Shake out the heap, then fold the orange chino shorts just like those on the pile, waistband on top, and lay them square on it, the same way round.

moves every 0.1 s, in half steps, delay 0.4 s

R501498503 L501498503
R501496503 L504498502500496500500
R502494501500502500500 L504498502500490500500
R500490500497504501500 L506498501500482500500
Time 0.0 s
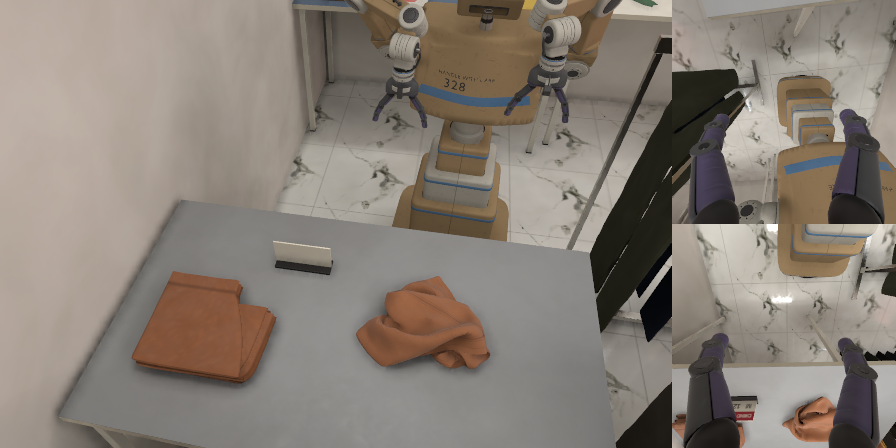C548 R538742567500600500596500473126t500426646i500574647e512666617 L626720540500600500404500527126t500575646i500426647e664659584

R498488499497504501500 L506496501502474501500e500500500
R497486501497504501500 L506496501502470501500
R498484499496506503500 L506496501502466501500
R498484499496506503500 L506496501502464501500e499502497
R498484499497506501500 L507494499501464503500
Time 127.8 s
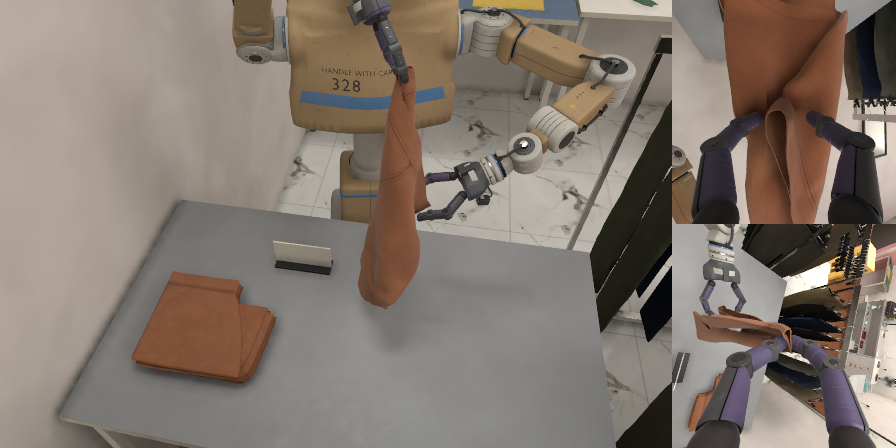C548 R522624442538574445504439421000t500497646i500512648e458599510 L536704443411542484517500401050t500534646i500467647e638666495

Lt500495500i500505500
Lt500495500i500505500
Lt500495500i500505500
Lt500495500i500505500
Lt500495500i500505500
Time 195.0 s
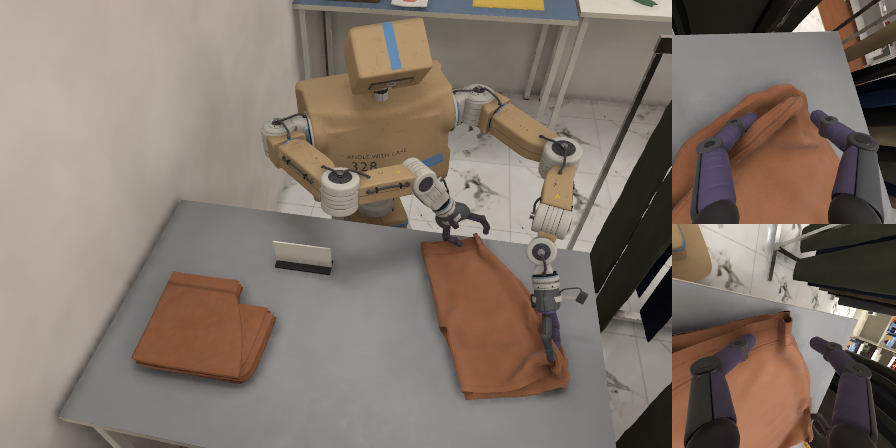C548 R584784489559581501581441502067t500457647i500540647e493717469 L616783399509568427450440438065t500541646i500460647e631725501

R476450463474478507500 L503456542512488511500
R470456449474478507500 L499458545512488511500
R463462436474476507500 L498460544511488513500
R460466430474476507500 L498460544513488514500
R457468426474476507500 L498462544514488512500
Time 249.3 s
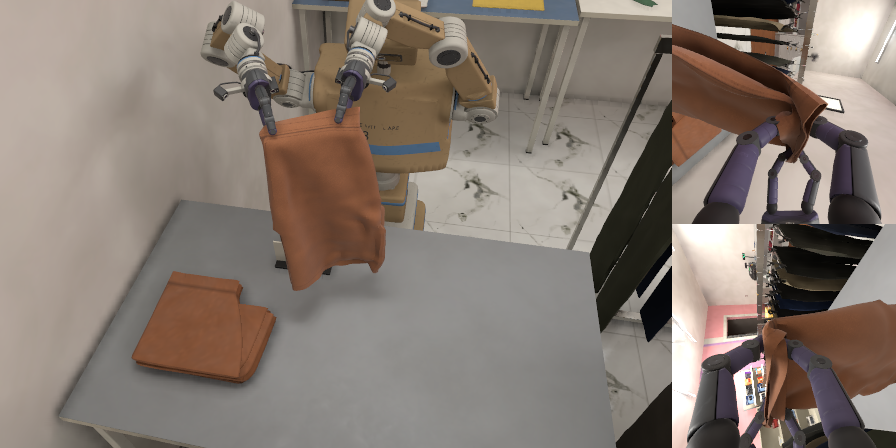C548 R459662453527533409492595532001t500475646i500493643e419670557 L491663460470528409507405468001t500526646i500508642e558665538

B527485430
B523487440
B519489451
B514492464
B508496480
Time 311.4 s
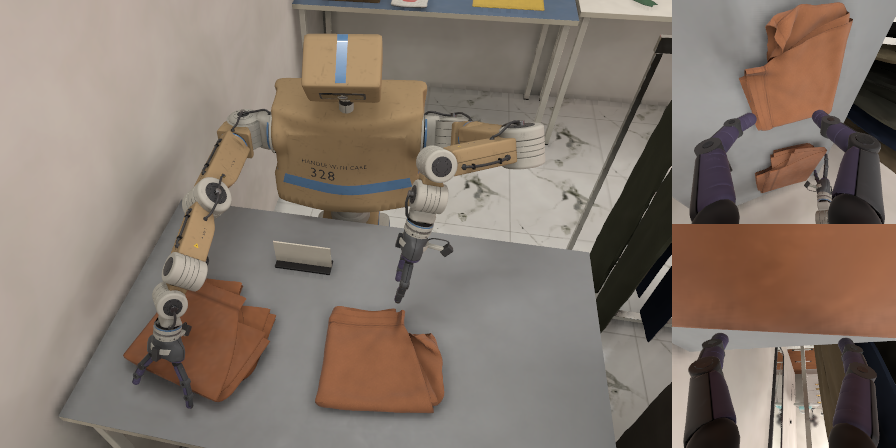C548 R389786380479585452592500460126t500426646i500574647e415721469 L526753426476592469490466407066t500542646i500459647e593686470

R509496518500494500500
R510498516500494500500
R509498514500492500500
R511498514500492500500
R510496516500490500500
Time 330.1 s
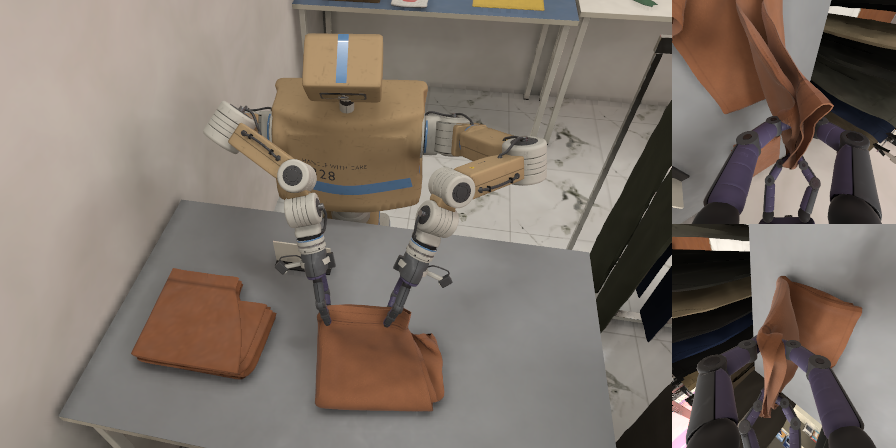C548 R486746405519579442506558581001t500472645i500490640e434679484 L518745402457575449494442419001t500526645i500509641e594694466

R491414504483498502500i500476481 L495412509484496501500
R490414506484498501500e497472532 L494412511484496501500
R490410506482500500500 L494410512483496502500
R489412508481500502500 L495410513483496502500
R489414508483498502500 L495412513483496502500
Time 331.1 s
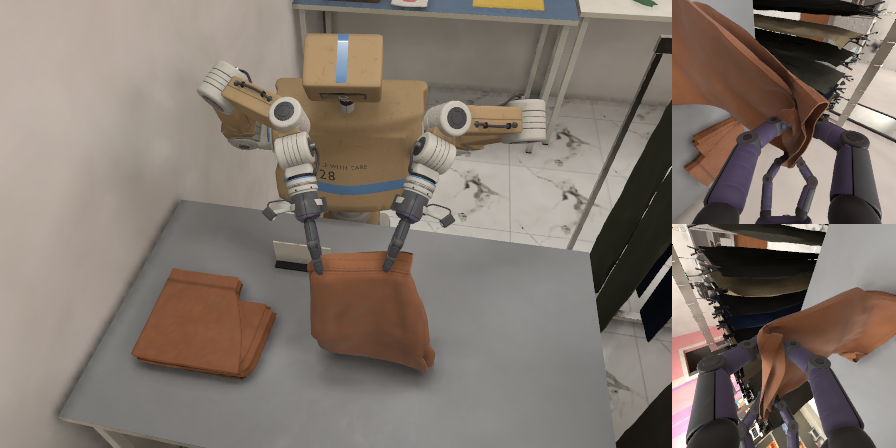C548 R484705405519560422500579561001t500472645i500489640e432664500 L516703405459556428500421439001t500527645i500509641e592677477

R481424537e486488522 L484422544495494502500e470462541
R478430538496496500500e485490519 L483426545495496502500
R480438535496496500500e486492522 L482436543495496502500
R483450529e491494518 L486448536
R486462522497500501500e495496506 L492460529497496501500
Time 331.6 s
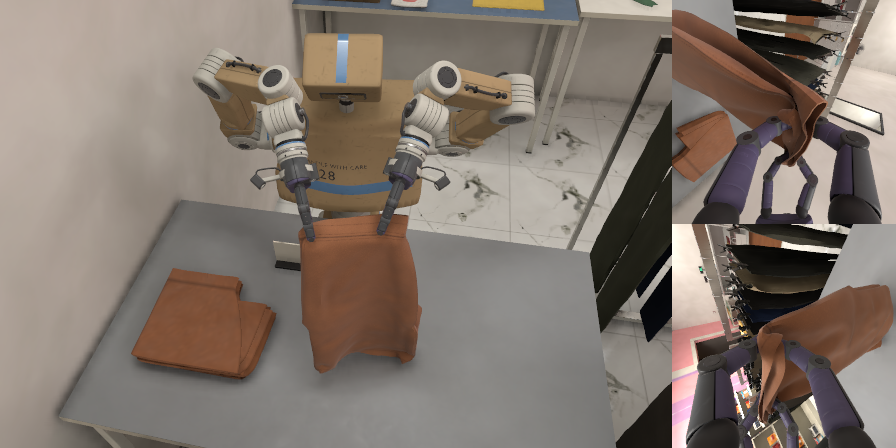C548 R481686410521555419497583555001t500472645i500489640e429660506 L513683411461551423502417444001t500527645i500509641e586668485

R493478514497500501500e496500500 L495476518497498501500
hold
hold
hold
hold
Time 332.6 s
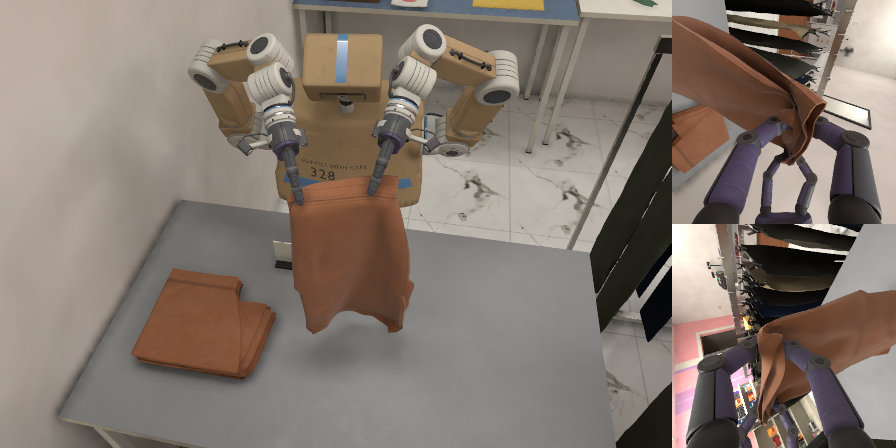C548 R477672417523552418495585553001t500472645i500489640e426658512 L509670419463548420504415447001t500527645i500509641e579661494

R496498503
hold
hold
hold
hold
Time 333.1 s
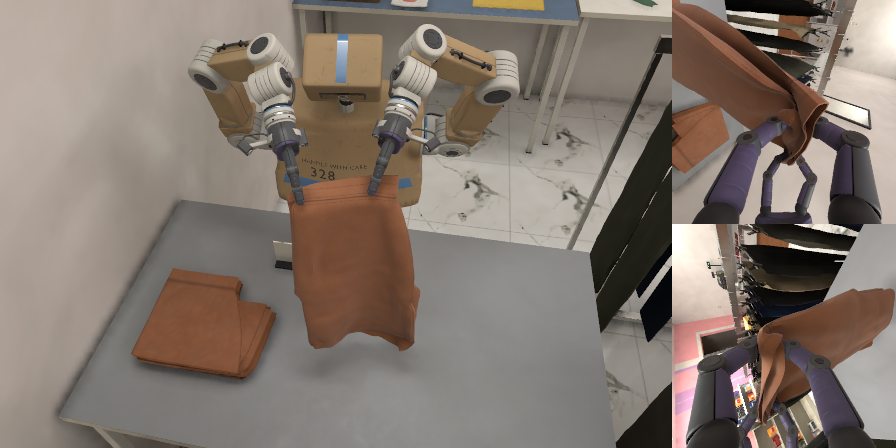C548 R477672417523552418495585552001t500472645i500489640e426658512 L510670419463548420504415447001t500527645i500509641e579661494

hold
hold
L501496503 B500500499
B500500491
B499500477
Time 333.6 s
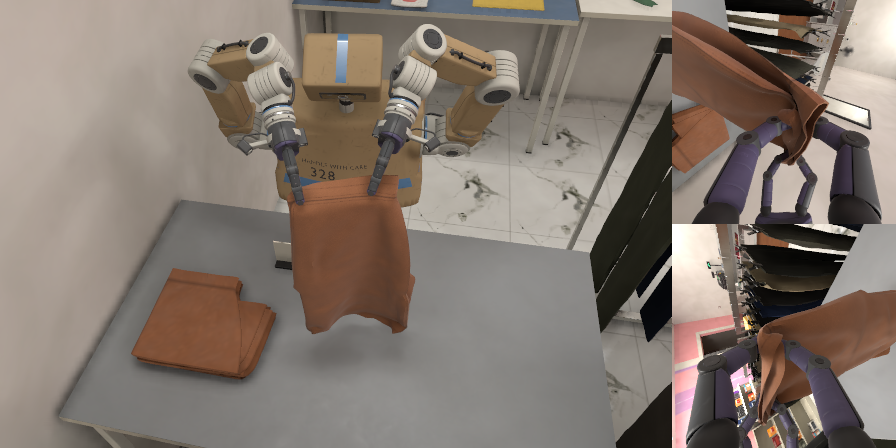C548 R477672417523552418495585552001t500472645i500489640e426658512 L510670419463548420504415447001t500527645i500509641e579661494

B498501461
B498501448
B498501436
B498501428
B497501424
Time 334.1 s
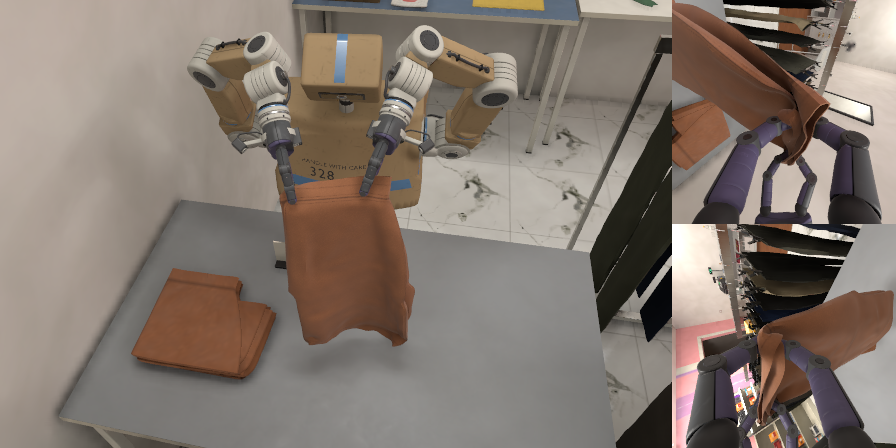C548 R472672418519552417497585553001t500472645i500489640e425658514 L505670419460548422502415447001t500527645i500509641e577661492

B497501422
B497501425
B498501430
B498501439
B498501451
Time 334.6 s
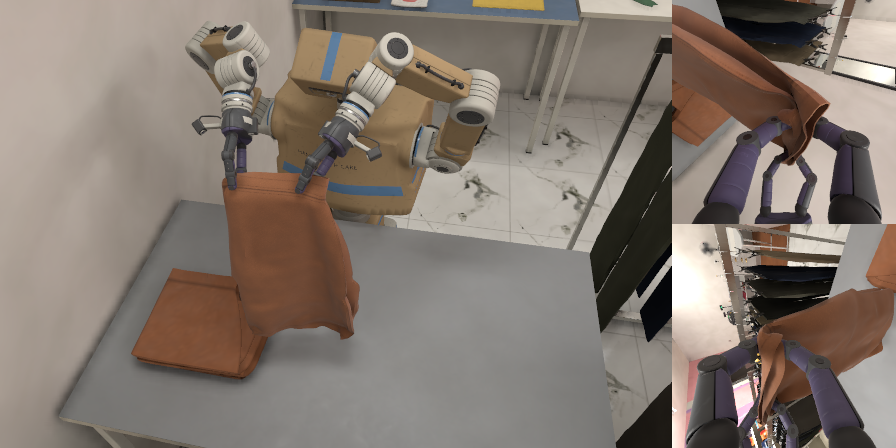C548 R444672430499552415510585552001t500472645i500489640e421658533 L476670423442548434489415448001t500527645i500509641e565661477

B499501464
B499501478
hold
hold
hold
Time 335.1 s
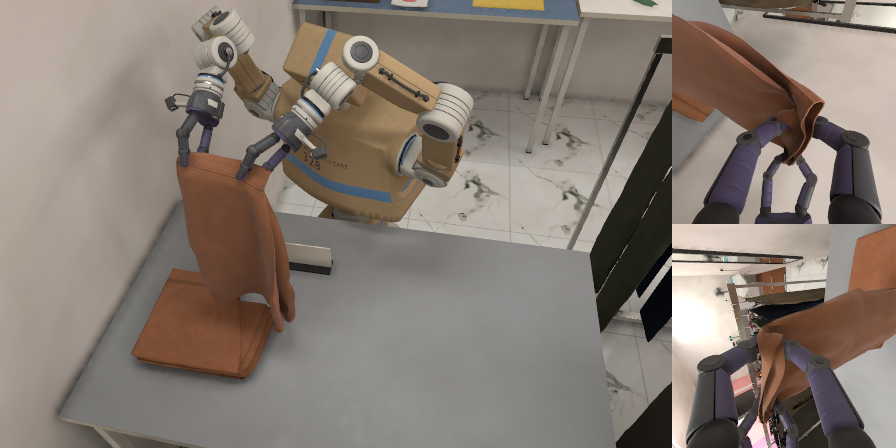C548 R421672446481552417521585548001t500472645i500489640e422658552 L451670432429548448478415452001t500527645i500509641e548661465

hold
hold
R501498503500500500500 L501498503
hold
hold
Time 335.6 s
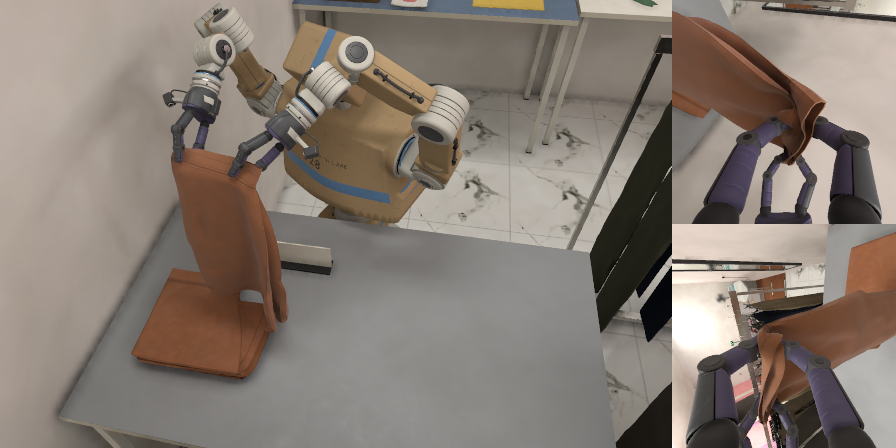C548 R419672448478552417522585548001t500472645i500489640e422658555 L448670433428548450477415452001t500527645i500509641e546661463

L503496504
hold
hold
hold
hold
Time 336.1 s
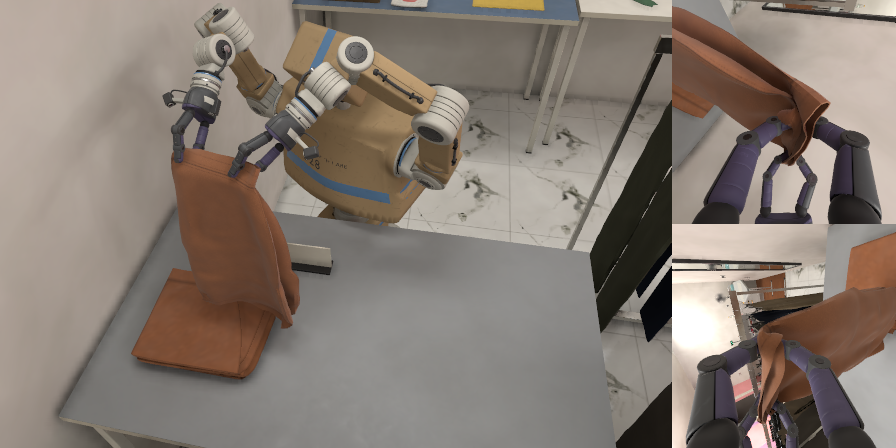C548 R419672448479552417522585548001t500472645i500489640e423658555 L448670433428548450477415452001t500527645i500509641e546661463

hold
hold
hold
hold
hold
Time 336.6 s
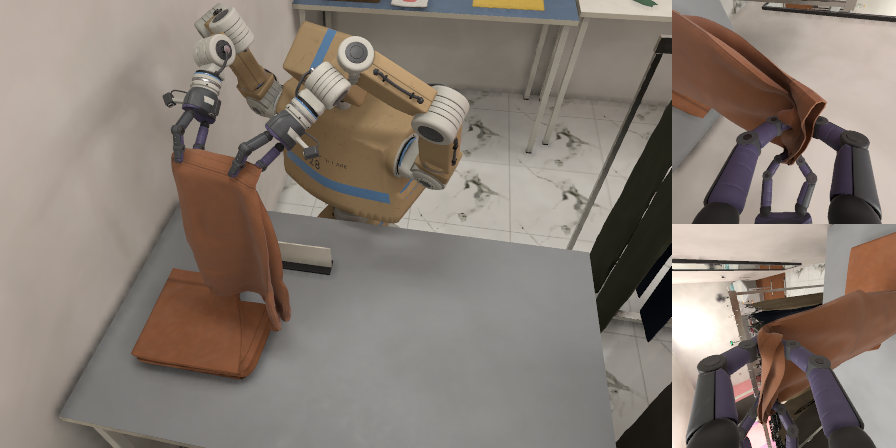C548 R419672448479552417522585548001t500472645i500489640e422658555 L448670433428548450477415452001t500527645i500509641e546661463

hold
hold
hold
hold
hold
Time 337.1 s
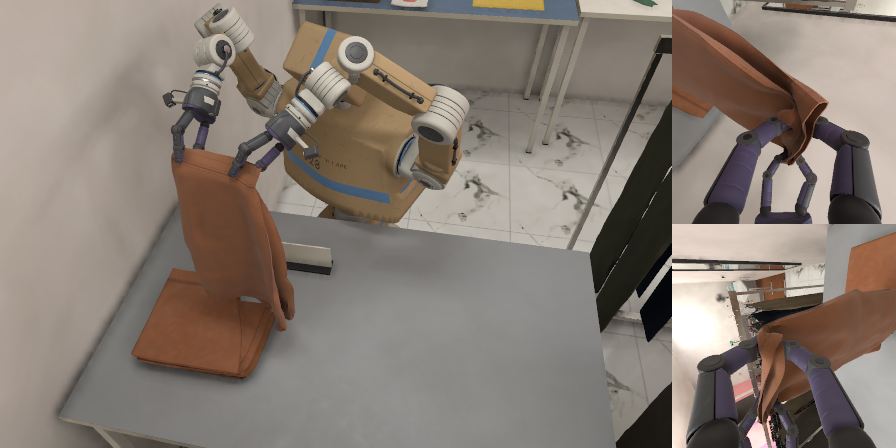C548 R419672448479552417522585548001t500472645i500489640e422658555 L448670433428548450477415452001t500527645i500509641e546661463

hold
hold
hold
hold
hold
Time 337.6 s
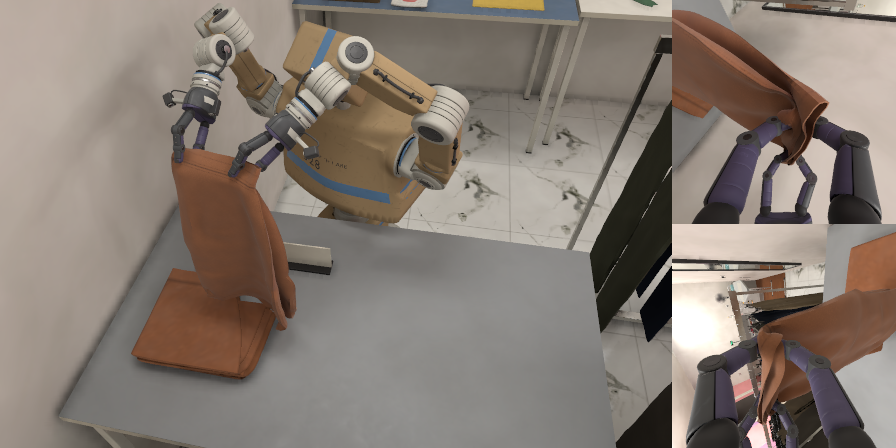C548 R419672448479552417522585548001t500472645i500489640e422658555 L448670433428548450477415452001t500527645i500509641e546661463

hold
hold
hold
hold
hold
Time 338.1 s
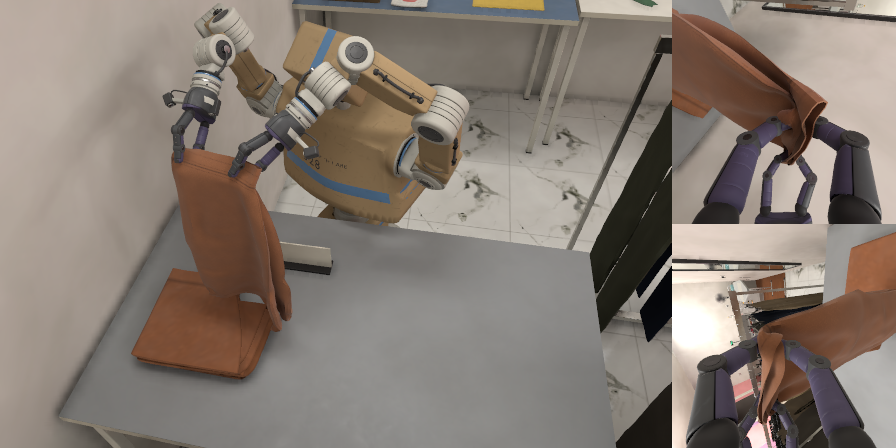C548 R419672448479552417522585548001t500472645i500489640e422658555 L448670433428548450477415452001t500527645i500509641e546661463

hold
hold
hold
hold
hold
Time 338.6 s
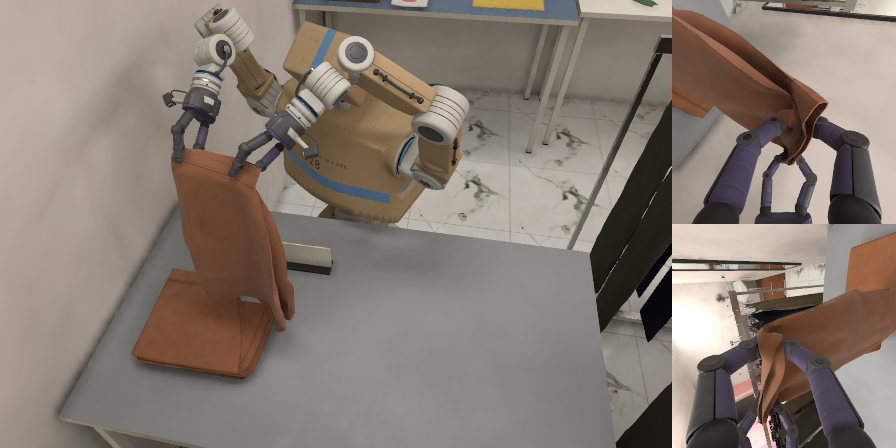C548 R419672448479552417522585548001t500472645i500489640e423658555 L448670433428548450477415452001t500527645i500509641e546661463

hold
hold
R491496513 L491496513
R478496525500500500500 L480496526500500500500
R462496539e458506521 L467496542502498501500
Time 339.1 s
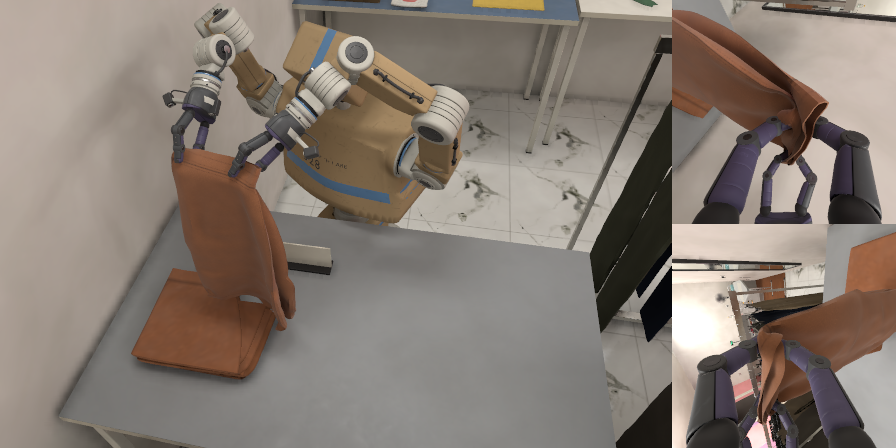C548 R419672448479552417522585548001t500472645i500489640e422658555 L448670433428548450477415452001t500527645i500509641e546661463

R454498546503498499500e451510524 L460496551
R450498548e450512523 L456496554503498499500
R450498548503498499500e454512528 L454496553503498499500
R454496546503498499500e462510530 L458496550
R459498544504498500500 L462496548502498501500
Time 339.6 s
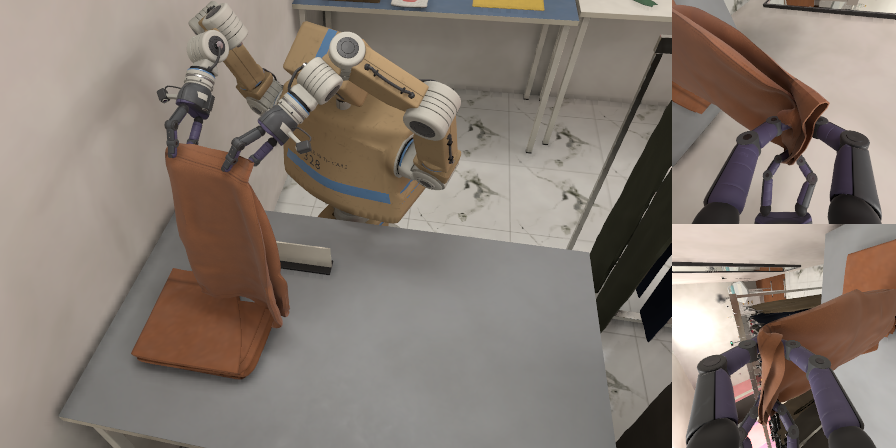C548 R414672452479552418522585548001t500472645i500489640e418658558 L444670439428548450478416451001t500527645i500509641e542660466

R464496540 L468494544502496501500
R467498537504500500500 L473496540502496501500
R472498533 L475496535502498501500
R475496527502500501500 L478496529502498501500
R479496523502498501500 L484494526502498501500
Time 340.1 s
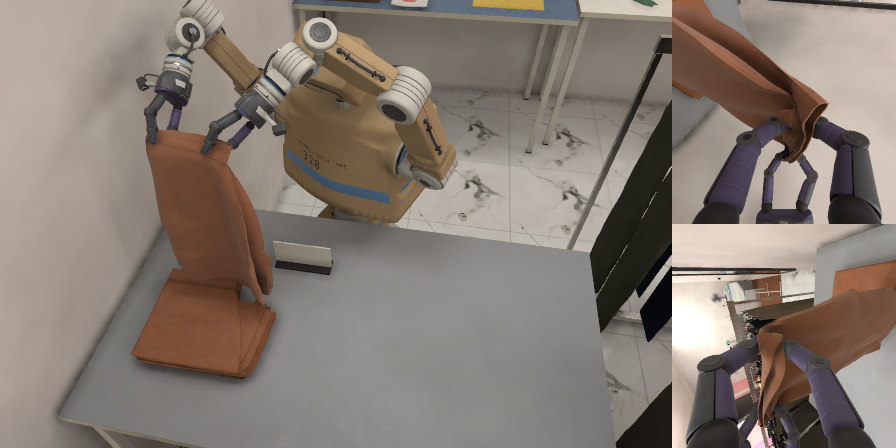C548 R402672464481555419521583551001t500472645i500489640e407661566 L432670451430550449478417449001t500527645i500509641e529659478

R484496521504498500500 L490494524502498501500
R491496518 L495496518504498502500
R498498512504500500500 L499496511504498500500
R500502509508500497500 L503500506508498497500e488506519
R502508505513500496500 L506506505511498497500
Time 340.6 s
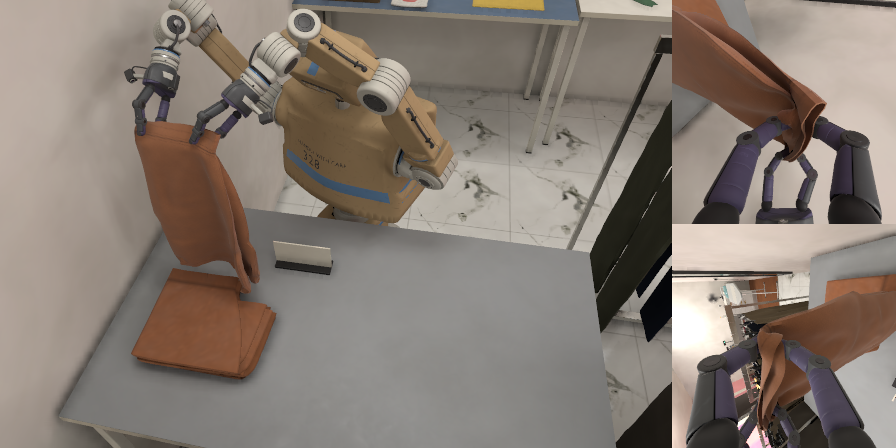C548 R394672471482557420520582553001t500472645i500489640e403662572 L425670460431551449479418447001t500527645i500509641e520661489

R504514505513500496500 L507512504513498496500
R505520503513500496500 L508518502515500497500
R503518504512500495500 L506518501513500498500e503500490
R503512499509500496500 L507514499508500497500e506498492
R504506500 L507506499e501500498
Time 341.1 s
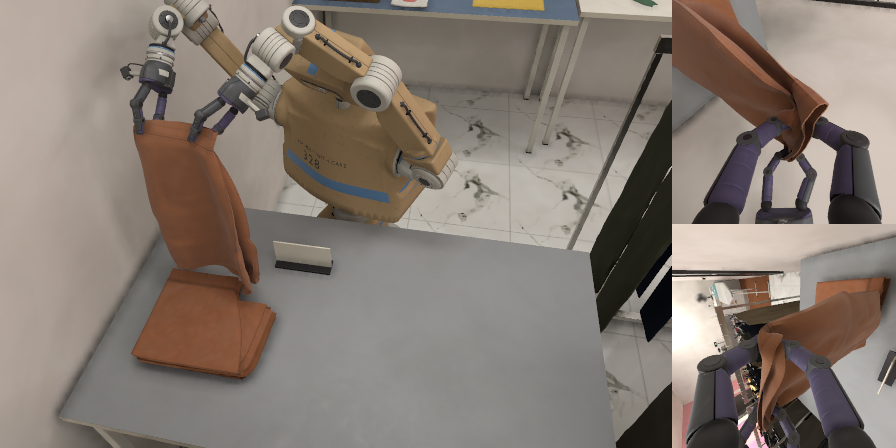C548 R393674474484563424521577559001t500472645i500490640e404661572 L424672463433556452478422441001t500527645i500509641e516662494

Le499500497
Lt500474490
hold
hold
hold
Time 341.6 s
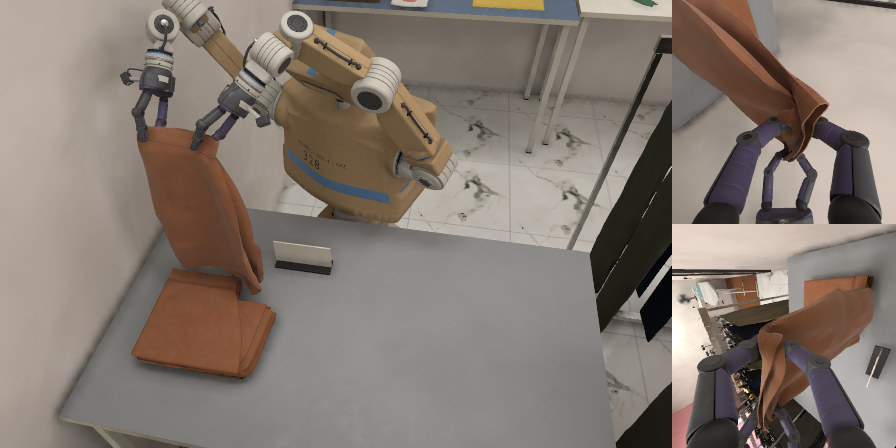C548 R393678474486569429524572565001t500472645i500490640e406661569 L424676463434561456476428435001t500526645i500509641e516662493

hold
hold
hold
hold
hold
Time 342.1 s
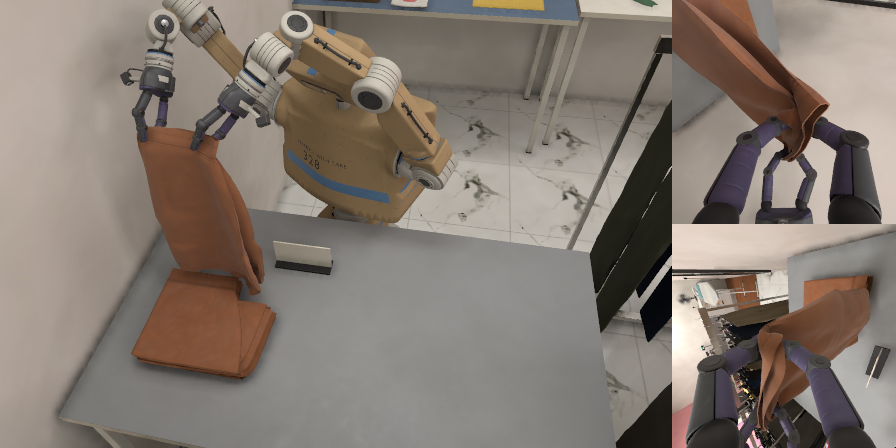C548 R393678474486569429524572565001t500472645i500490640e406661569 L424676463434561456476428435001t500526645i500509641e516662493

hold
hold
hold
hold
hold
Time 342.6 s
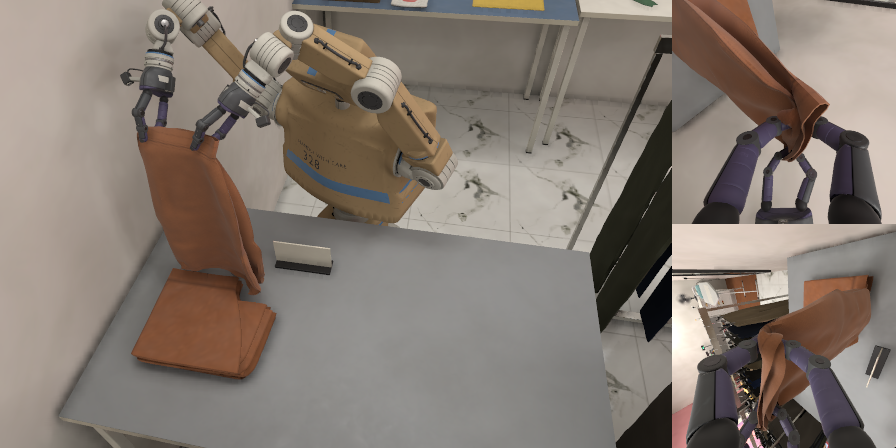C548 R393678474486569429524572565001t500472645i500490640e406661569 L424676463434561456476428435001t500526645i500509641e516662493

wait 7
R501502494502500501500 L505502494502498501500
R498508486 L502506488
R497512476502498501500 L500512478503498499500
R496514469 L500514470503498499500
R495516461500498500500 L499514463500496500500
R494514459 L499512459
R495512457496498500500 L497512458496498503500
R494508456494500503500 L498508456494498503500
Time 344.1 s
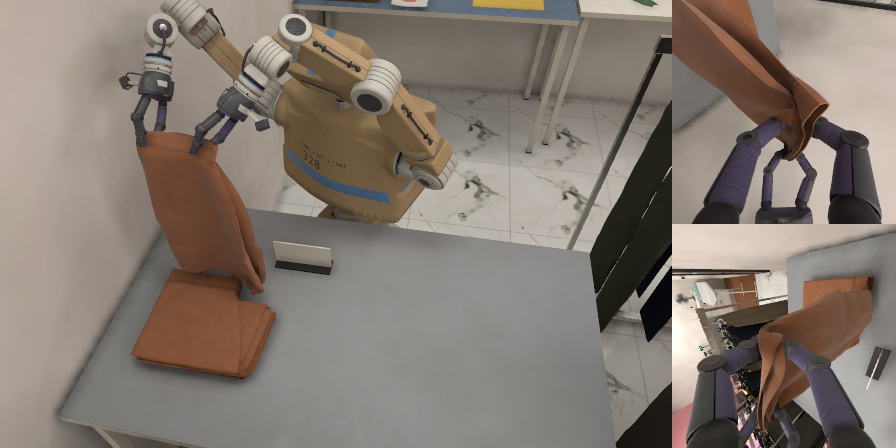C548 R393680472486570430523571566001t500472645i500490640e406661566 L423678461435562456476429434001t500526645i500509641e516663492

R493508453492500503500 L496506455494498503500
R493504453492500503500 L496504455492500503500
R493504453492500503500 L495504453492500503500
R493504453492500503500 L497502453491500504500
R494504454492500503500 L497502453493498505500
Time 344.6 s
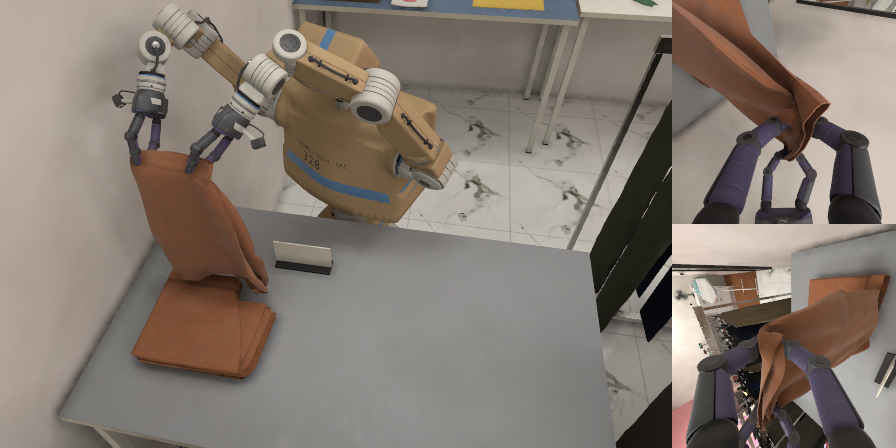C548 R390684461487569428522572566001t500472645i500490640e406664559 L421682450435561454478428435001t500526645i500509641e515664485

R494504456492500503500 L496502455494498503500
R494506456491500504500 L494506454492498503500
R493508458491500504500 L495508457491500504500
R493512458492500503500 L497510458491500504500
R494512463492500503500 L497510462494500503500
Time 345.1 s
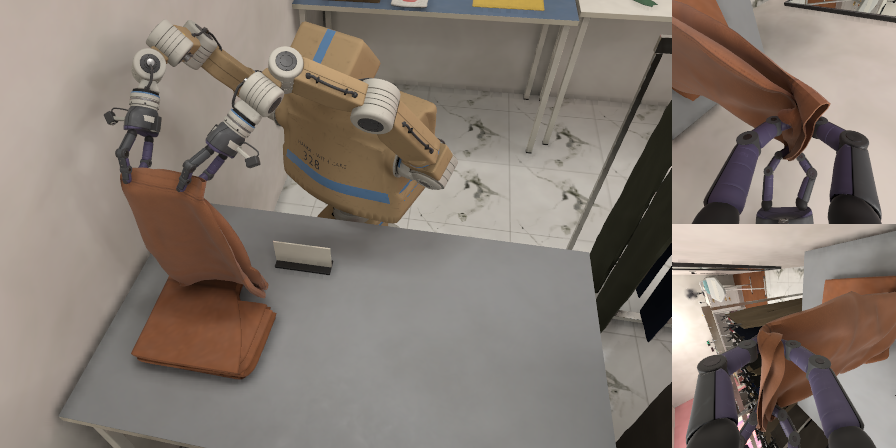C548 R388686449487564424520576561001t500472645i500490640e406667551 L419683439434557450480423439001t500526645i500509641e515666478

R495510470 L498510470495500502500
R497506480495500502500 L500506478495500502500
R500502491 L504502488
hold
hold
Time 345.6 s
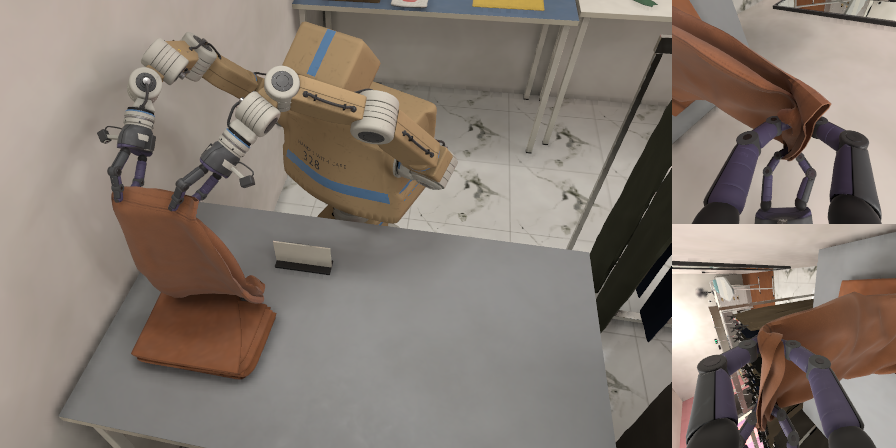C548 R386689438486559421518580557001t500472645i500490640e405671544 L417686428433552447481419444001t500526645i500509641e514668473

hold
hold
hold
hold
hold
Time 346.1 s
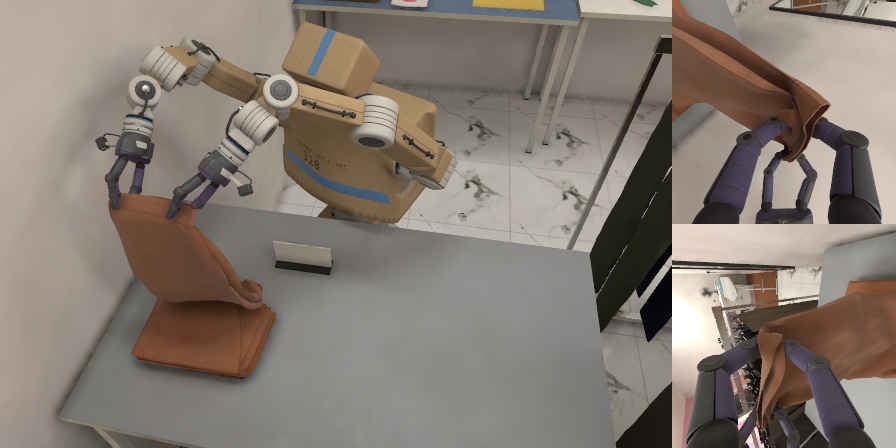C548 R385690435485557419517582555001t500472645i500489640e405672543 L416688425433551446482418445001t500526645i500509641e514669471

R504498502
hold
hold
hold
R502500496 L505498496499500502500
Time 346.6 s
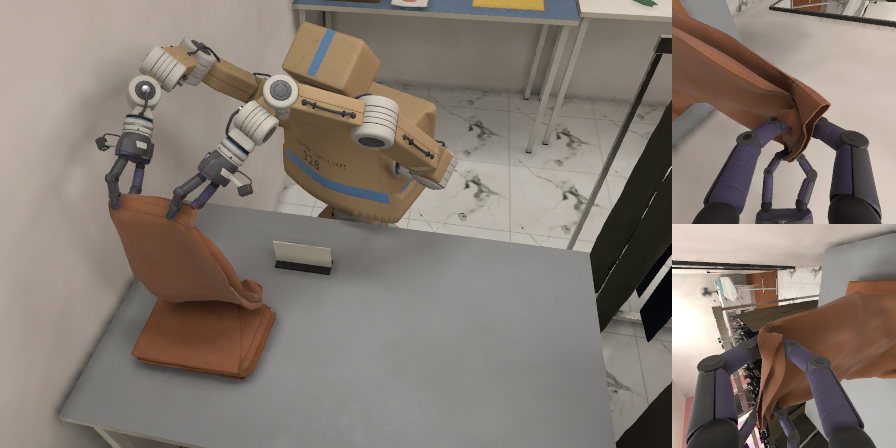C548 R385690435485557419517582555001t500472645i500489640e405672543 L416688425433551446482418445001t500526645i500509641e514669471

R500502491497502501500 L504500488
R501506485 L501504480496502503500
R500508482497502501500 L501506476
R500510478495504502500 L502508474496502503500
R499510477495504502500 L501508471496502503500
R500510478495504502500 L500508473495502502500
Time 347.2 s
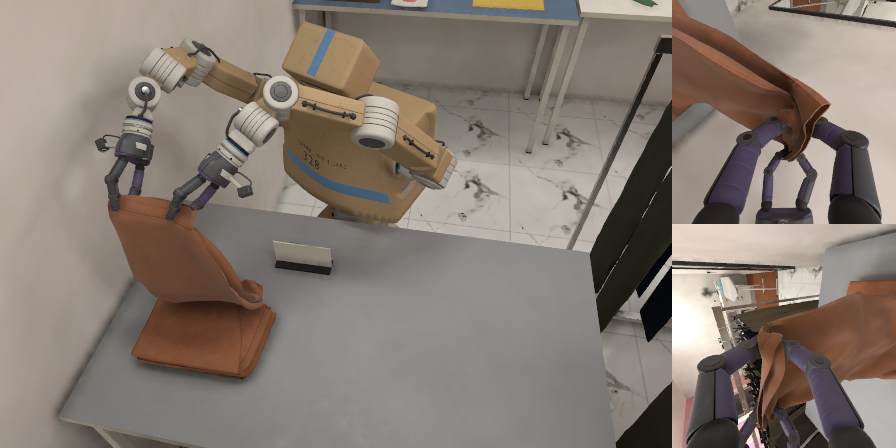C548 R385691434485557419518582554001t500472645i500489640e405673542 L416688424433551446482418446001t500526645i500509641e515669470

R499508479 L501506476495502502500
R499508484497502501500 L501504480
R501504489497502501500 L504502484
R502500496 L504500493499502502500
hold
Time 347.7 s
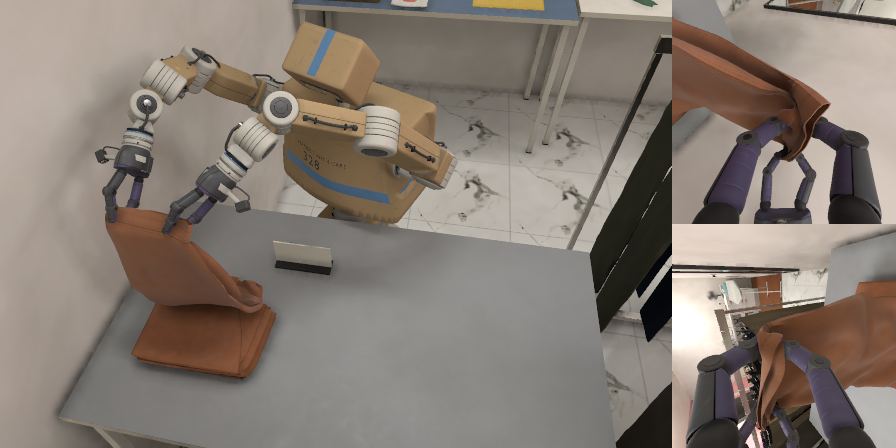C548 R384694428482554418518584551001t500472645i500489640e405675538 L415691417431548446482416448001t500526645i500509641e515671465

L504496500
hold
hold
hold
hold
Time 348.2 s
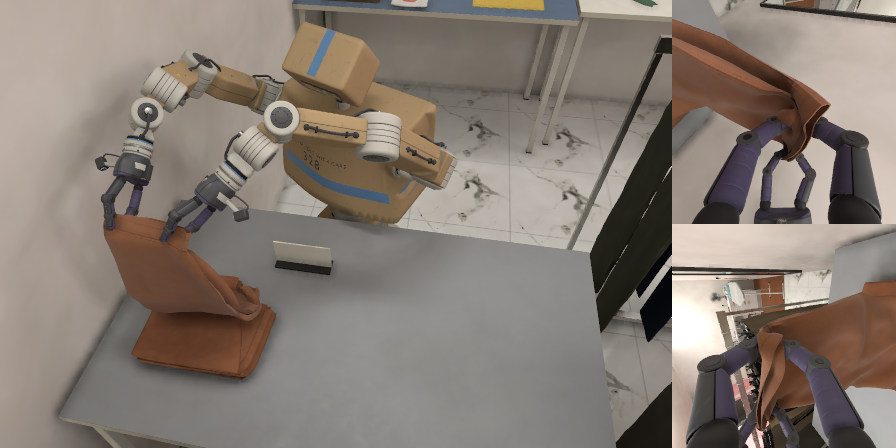C548 R383695425481553417518585550001t500472645i500489640e406677536 L414692414430547446482415450001t500526645i500509641e516673463

hold
hold
R500502496 L504500493497500501500
R500508487497502501500 L502504483
R498516478496502503500 L500512473496500503500
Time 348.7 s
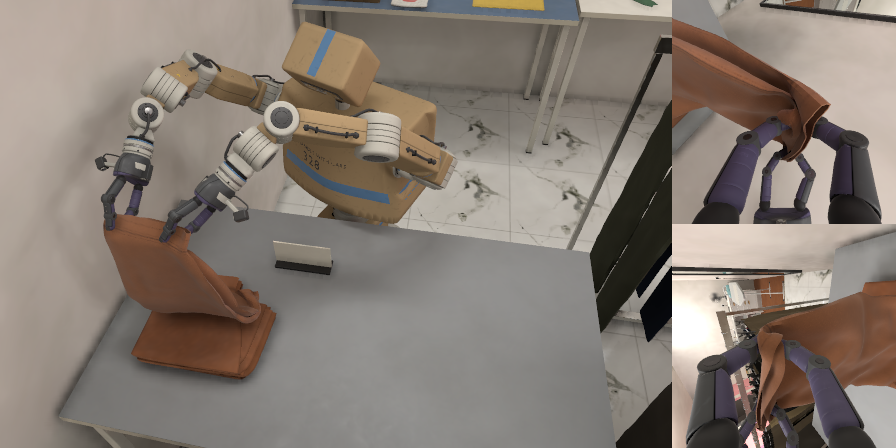C548 R383695425481553417518585550001t500472645i500489640e406677536 L414692414430547446482415450001t500526645i500509641e516673463

R497520476495502502500 L496516473496500503500
R492528476495498502500 L495528475495500502500
R489536478495496502500 L493534478495498502500
R486542479495496502500 L493544483494496503500
R485544481495496502500 L491544486494494503500
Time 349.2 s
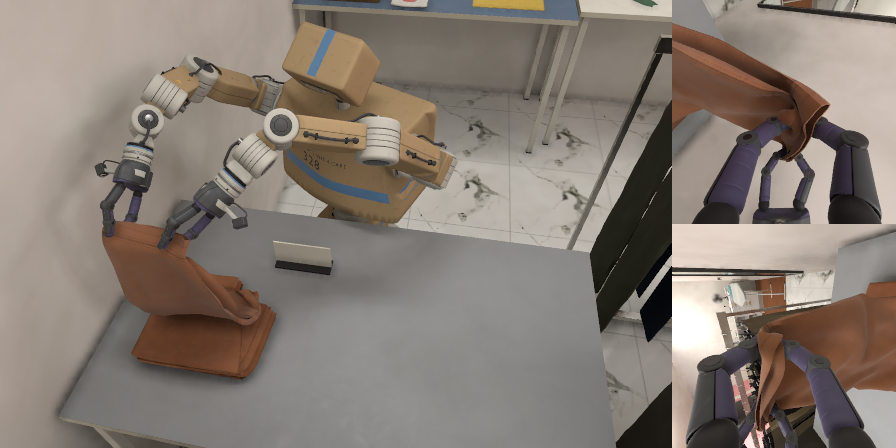C548 R383697422480551417518586549001t500472645i500489640e407678533 L413694410430546445482414451001t500526645i500509641e515674461

R485544481495496502500 L491546486495494502500
R485544481495494502500 L489546487495494502500
R487542482495494502500 L489544486494494503500
R487544482493494501500 L491544486494494503500
R487542482493496501500 L491544486495494502500
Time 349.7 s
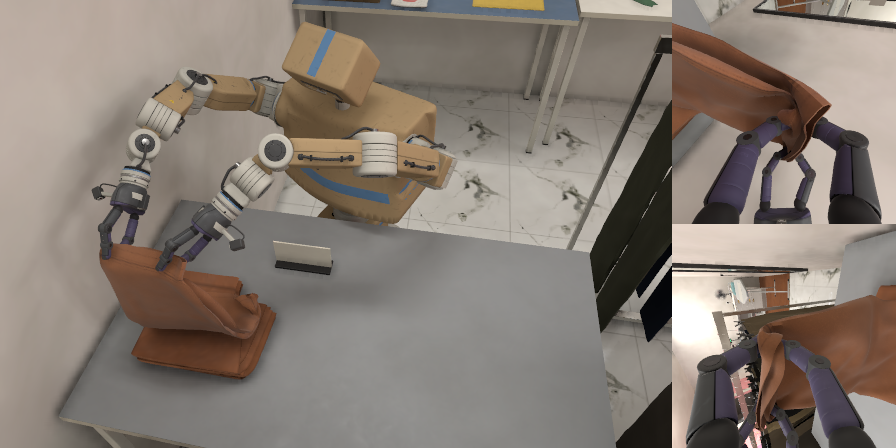C548 R380708415482548414515588546001t500472645i500489640e403685530 L410705405431542441485412455001t500526645i500509641e514679456

R486540484495496502500 L490544488495496502500e476528499
R488540485495496502500 L491542486495496502500
R489536486495496502500 L492536489496496503500
R492528489495496502500 L495532493496496503500
R495520493 L498522495
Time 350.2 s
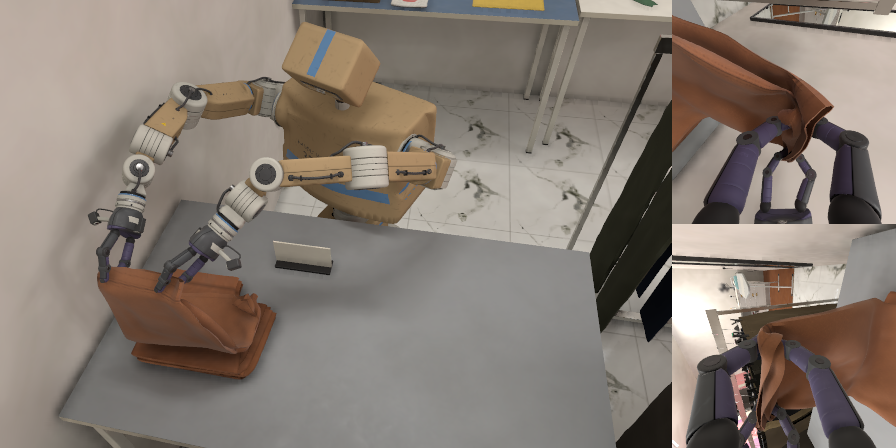C548 R376719409486544411512590542001t500472645i500489640e398694528 L407717401433539436488410458001t500526645i500509641e509685454

R498508499 L501510498497498501500
hold
hold
hold
L504498502
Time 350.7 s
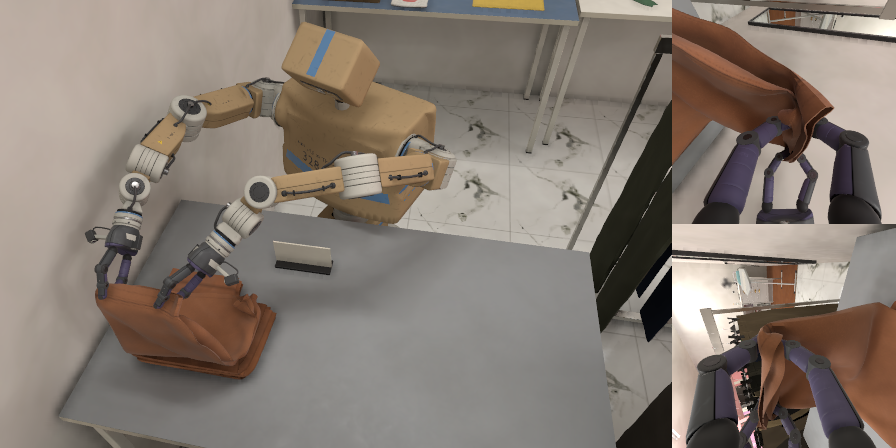C548 R373727405489541410510591540001t500472645i500489640e397701524 L404725398435536434490409460001t500526645i500509641e505691454

hold
hold
hold
hold
hold
hold
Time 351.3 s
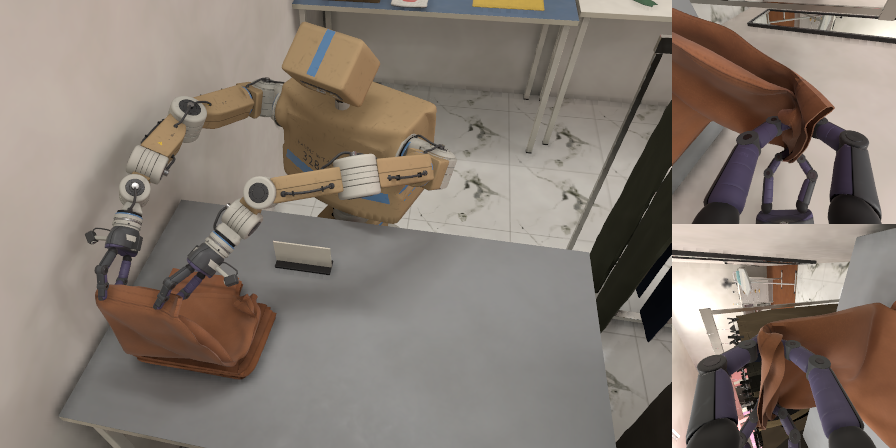C548 R373727406488541410510591540001t500472645i500489640e397702524 L404726398435536433490409461001t500526645i500509641e505691454

R503502511503500499500 L504502509504500500500
R502510517507498499500 L504510518510498498500
R502516526513498498500 L506518528513498496500
R500522534518498496500 L505524534518498496500
R502524539521496495500 L507526539520496497500
R504528540522496496500 L507530542522496496500
R505530543523496494500 L506532544523496494500
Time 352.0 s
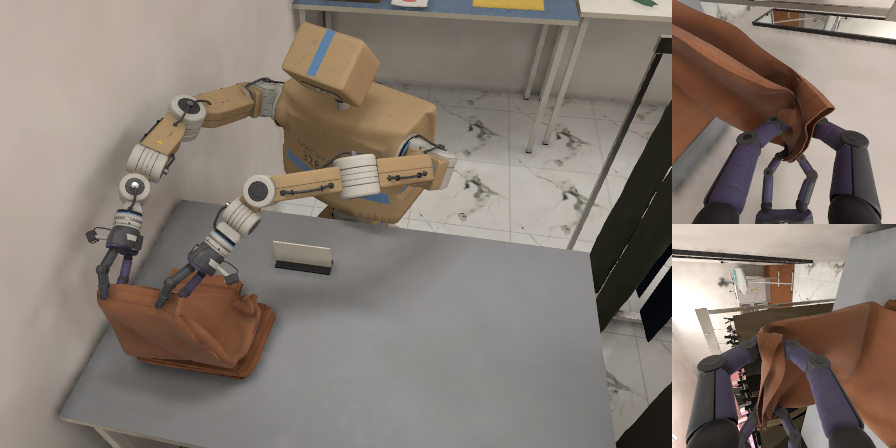C548 R373729407489544411510590543001t500472645i500489640e396701525 L404727400436539434490411457001t500526645i500509641e504691454

R505530543523498494500 L506532544523496494500
R506530544523498494500 L506530544522496496500
R507530547524498497500 L510530546522498496500
R507530547522498496500e504492500 L511532544521498495500
R507530547522498496500e504492502 L511532544521500495500
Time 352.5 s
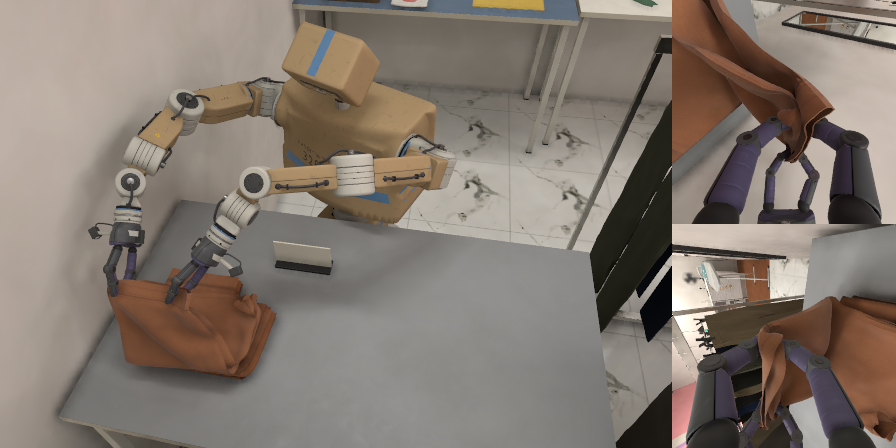C548 R373737416494560420512580559001t500472645i500490640e395699527 L405736410439553441488420441001t500526645i500509641e502692456

R509532548522500496500 L510532546522500496500
R511532548522500496500 L512530547522500496500
R512532551522500496500 L512532547522500496500
R511532548522500496500 L513532545522500496500
R511534548522500496500 L512534547522500496500
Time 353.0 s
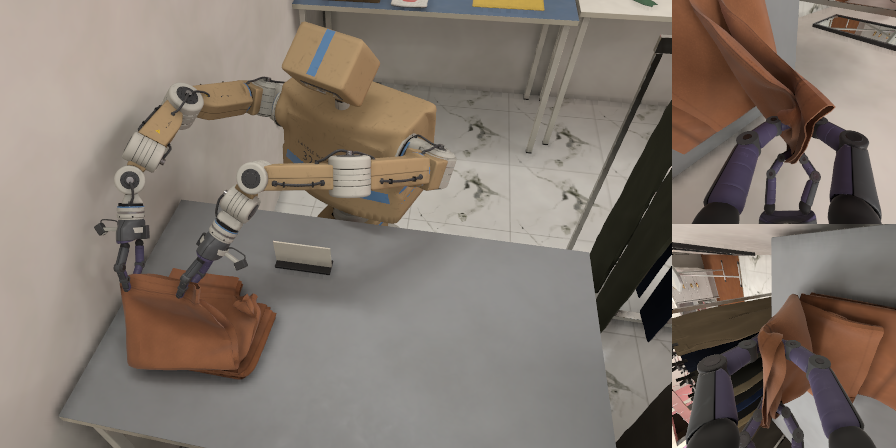C548 R374745428498574433514567573001t500472645i500490640e395695529 L406745421443566452486434427001t500526645i500509641e501693457

R511534548522500496500 L511532544521500495500t500474489
R511534548522500496500 L511534544521500495500
R510534546521500495500 L512536542520500497500
R510538546520500497500t500526490i500475480 L513536545520500497500
R511538544518500496500 L512536542517500498500
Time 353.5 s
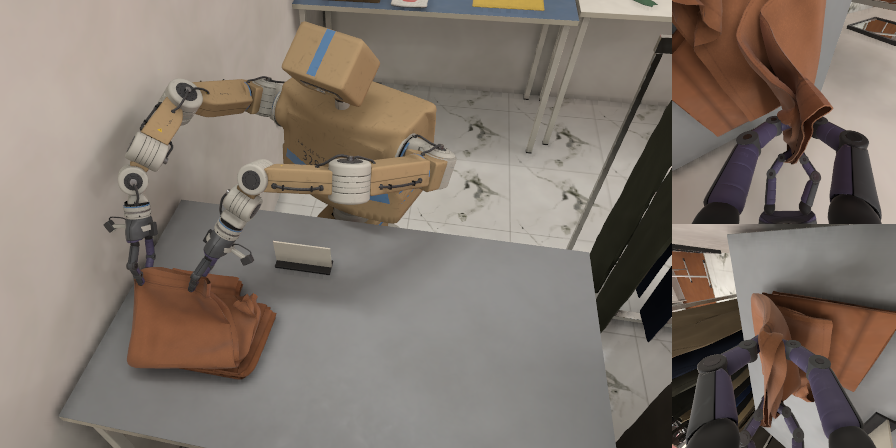C548 R376755440501586448516551584001t500472645i500490641e394694531 L408754433445576465484450415001t500526645i500509641e501696456

R509536543517500498500 L510536541515500497500
R509538543517500498500 L511538540515500497500
R510538541517500498500 L511536540515500497500
R508534536514502498500 L509534534514500498500
R506526528510502498500 L509526527512500499500
